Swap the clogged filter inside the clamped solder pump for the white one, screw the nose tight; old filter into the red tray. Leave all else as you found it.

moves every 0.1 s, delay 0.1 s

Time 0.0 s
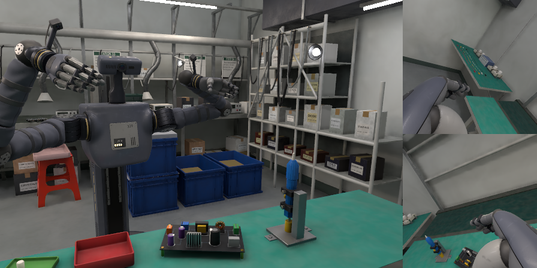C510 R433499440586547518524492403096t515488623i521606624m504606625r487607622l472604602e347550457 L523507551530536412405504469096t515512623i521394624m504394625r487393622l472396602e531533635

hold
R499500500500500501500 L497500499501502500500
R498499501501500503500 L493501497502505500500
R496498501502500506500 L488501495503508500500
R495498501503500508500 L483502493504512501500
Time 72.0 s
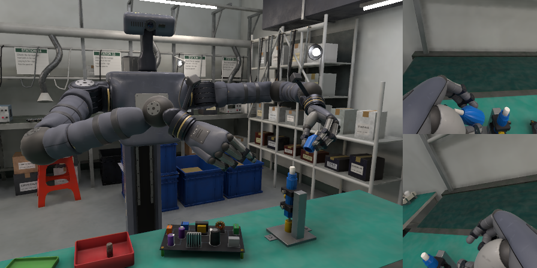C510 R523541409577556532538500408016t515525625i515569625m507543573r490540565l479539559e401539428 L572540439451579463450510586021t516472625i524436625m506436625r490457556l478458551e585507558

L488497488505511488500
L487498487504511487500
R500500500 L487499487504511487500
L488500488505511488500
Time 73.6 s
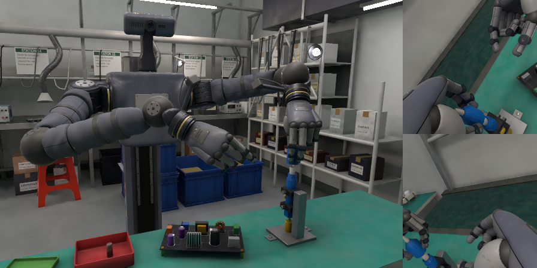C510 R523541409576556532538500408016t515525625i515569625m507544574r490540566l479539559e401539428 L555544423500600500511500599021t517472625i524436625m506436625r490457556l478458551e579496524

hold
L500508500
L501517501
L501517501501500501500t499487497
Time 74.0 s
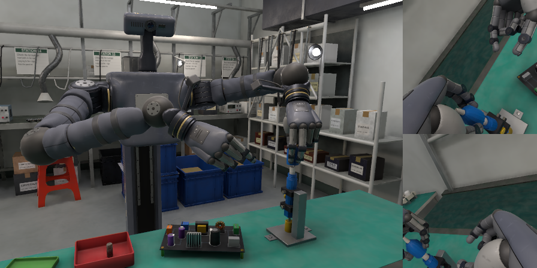C510 R523541409576556532538500408016t515525625i515569625m507544574r490540566l479539559e401539428 L555547423500600500511500599021t517472625i524436625m506436625r490457556l478458551e580498524

L501512501
L500508500
L499507500
hold
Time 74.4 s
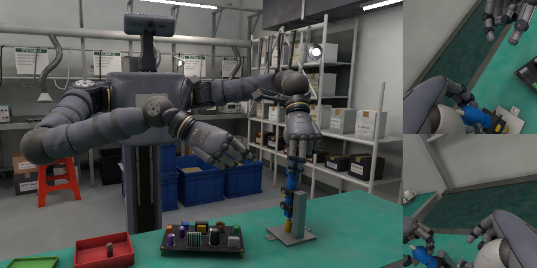C510 R523541409576556532538500408016t515525625i515569625m507544574r490540566l479539559e401539428 L555552423500600501511500599021t515472625i524436625m506436625r490457556l478458551e580499524

Lt501485496i498509498m500506498
Lt502484495i498510497m499508497
Lt502483495
L500502501500502500500
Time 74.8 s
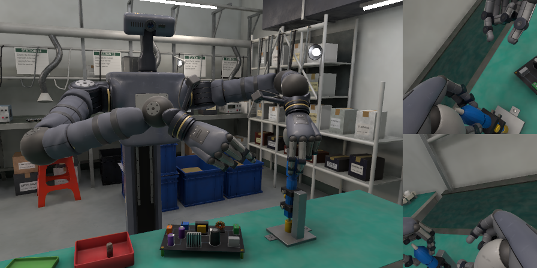C510 R523541409576556532538500408016t515525625i515569625m507544574r490540566l479539559e401539428 L555552423500600500511500599021t515472624i524436625m506436625r490457556l478458551e580499524

L500502500500509500500
L500501500500518499500
L500501500500529499500
L500500500500538500500
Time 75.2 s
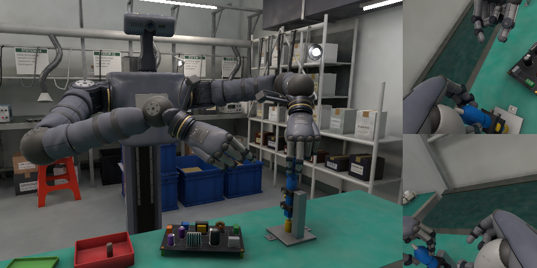C510 R523541409576556532538500408016t515525625i515569625m507544574r490540566l479539559e401539428 L555552423501600500537499593021t516472624i524436625m505436625r490457556l478458551e580503523

L500499500500542501500
L500499500500543501500
L499499500499543500500
L499499500499542500500t501486496i499508497m500506498
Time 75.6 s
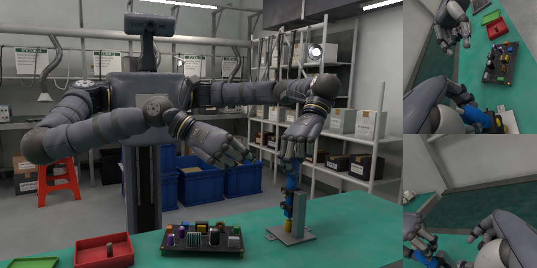C510 R523541409576556532538500408016t515525625i515569625m507544574r490540566l479539559e401539428 L555552423500600500585500553021t516472624i524436625m505436625r490457556l478458551e575509511

L499499500500535500500t500495499i499503499m500502499
L499499500500524500500t500501500i500499500m500499500
L499499501500504499500t500502500i500498500m500498500
L500499501500482499500t500502500i500497500m500496500e512495518
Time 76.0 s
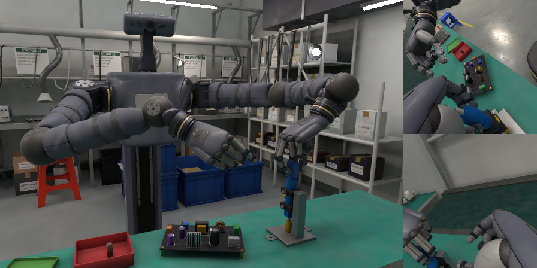C510 R523541409576556532538500408016t515525625i515569625m507544574r490540566l479539559e401539428 L555552423500600500598500522025t516474625i524434625m505435625r490457556l478458551e570510502

L501499501500464499500t500503500i500495500m500495500
L501499501500452500500t500505499i500495500m500495500r500502503l500500502
L500499500499450500500t500504499i500496500m501496500r500502506l501502505e519488542
L499500500499454500500r500502506l501503505
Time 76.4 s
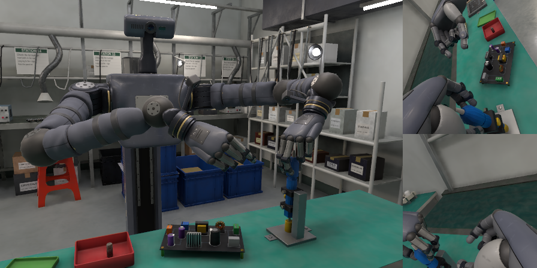C510 R524541409576556532538500408016t515525625i515569625m507544574r490540566l479539559e401540428 L555552423501600501565499576034t516479624i524429625m506430625r490459559l478458553e578507518

L499499500499458500500t499500500r500500503l501502505e506480522
L500500500499460501500r500500502l500500502
L500499500499460501500r500500502l500500502
L499500500500460500500l500500502
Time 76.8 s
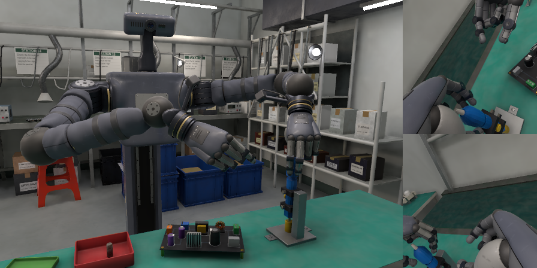C510 R523541409576556532538500408016t515525625i515569625m507544574r490540566l479539559e401539428 L555552423500600500509500600036t515479624i524428625m506428625r490460563l478460557e580499524

L499500500500460500500r500500502e496494491
L500500499500459500500r500500502
L500500499500454500500r500500502
L500499499500448500500
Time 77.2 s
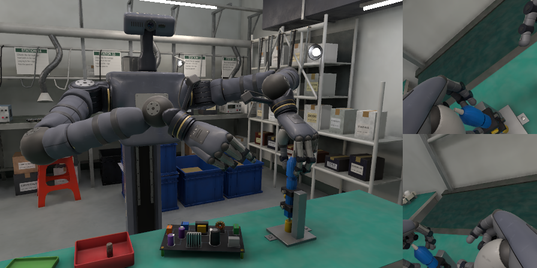C510 R523541409576556532538500408016t515525625i515569625m507544574r490540566l479539559e401539428 L555552423500600500447500585036t515479624i524428625m506428625r490460565l478460559e577496518

L499499500500446500500e477489460
L500500500501445500500t500498500i500502500m500502500
L500500500501445500500t500495500i500504500m500504500e470497457
L499501500501445500500i500504500
